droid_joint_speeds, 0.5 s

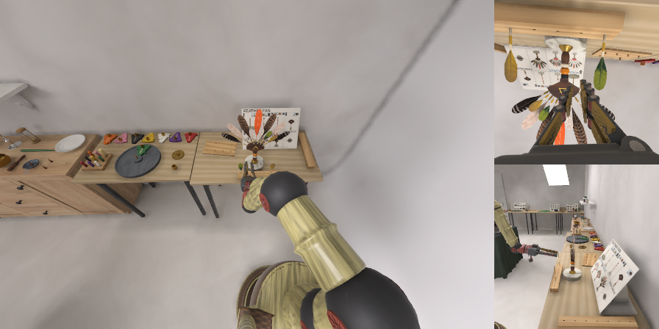R joints -35 9 75 79 27 -64 -14, 648 300 154, 97 19 -18, -21 97 -11, 16. Torso joints 254. Base. Camera 50 208 938, 61 11 -79, 17 -98 0

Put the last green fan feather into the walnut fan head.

[-0.21, 0.42, 0.06, -0.32, 0.17, -0.18, 0.15, 0.88, 0.000, 0.000, 0.000, 0.000]
